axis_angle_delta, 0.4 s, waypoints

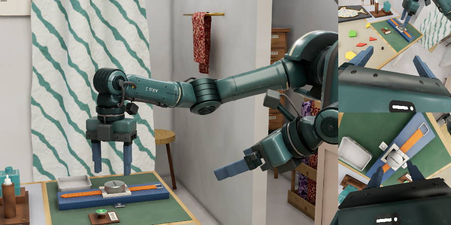R 605 -188 77, 0 0 -100, -84 54 0, 64. L 413 111 161, 55 -69 -48, -75 -65 8, 110. Base. Camera 770 961 433, -25 -95 -19, -97 26 -1

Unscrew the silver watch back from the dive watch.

right position: -0.4 -0.2 -3.6; rotation: 0.07 -0.13 0.99 4.1
left position: 0.0 0.0 0.0
base: 0.0 0.0 0.0
